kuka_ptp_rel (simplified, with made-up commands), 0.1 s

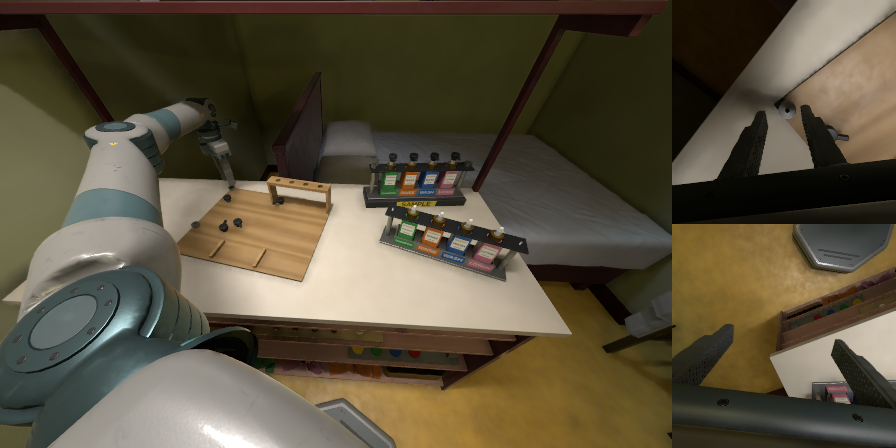R joints 117 58 -92 127 -65 98 -109, 438 -282 258, 0 0 -100, 0 100 0, 128. L joints 93 71 -102 42 -83 85 -40, 516 833 57, 0 0 -100, -17 -99 0, 44. Torso joints 685. Base. Head 34 44. Camera 123 48 554, 59 40 -70, 56 -83 0

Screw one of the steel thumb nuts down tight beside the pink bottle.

L: PTP_REL {A1 0.09, A2 0.18, A3 0.00, A4 0.59, A5 -0.10, A6 0.00, A7 0.41}
